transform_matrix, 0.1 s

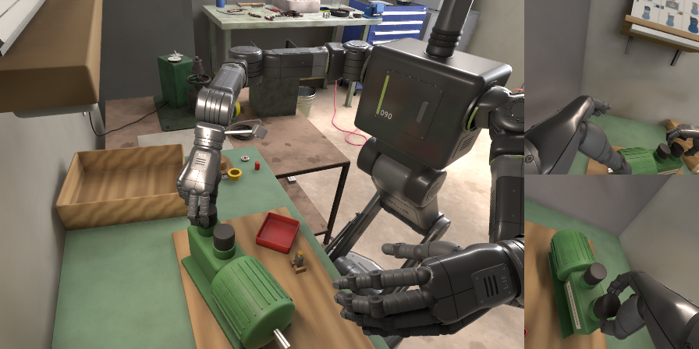R 601 -89 181, 0 -1 -100, 78 62 0, 48, tips 14 15 124, 24 78 125, 6 78 126, -10 40 60, -22 40 55. L 565 267 350, 20 -79 -58, -97 -11 -20, 96, tips 15 12 123, 21 -106 124, 4 -106 125, -13 -107 122, -28 -104 102. Base. Camera 832 371 670, -51 -62 -60, -80 60 6
right matrix: -0.625 0.781 0.000 0.601 0.781 0.625 -0.005 -0.089 -0.004 -0.003 -1.000 0.181; gripper: 0.048; thumb: 0.014 0.015 0.124; index: 0.024 0.078 0.125; middle: 0.006 0.078 0.126; ring: -0.010 0.040 0.060; little: -0.022 0.040 0.055
left matrix: -0.095 -0.974 0.203 0.565 -0.606 -0.105 -0.788 0.267 0.790 -0.198 -0.580 0.350; gripper: 0.096; thumb: 0.015 0.012 0.123; index: 0.021 -0.106 0.124; middle: 0.004 -0.106 0.125; ring: -0.013 -0.107 0.122; little: -0.028 -0.104 0.102
base: 0.000 0.000 0.000

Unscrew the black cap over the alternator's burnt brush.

right matrix: -0.257 0.967 -0.004 0.602 0.967 0.257 -0.006 -0.088 -0.004 -0.005 -1.000 0.181; thumb: 0.015 0.015 0.124; middle: 0.006 0.077 0.125; ring: -0.010 0.041 0.064; little: -0.021 0.040 0.057
left matrix: -0.095 -0.974 0.203 0.565 -0.606 -0.106 -0.788 0.267 0.790 -0.198 -0.581 0.350
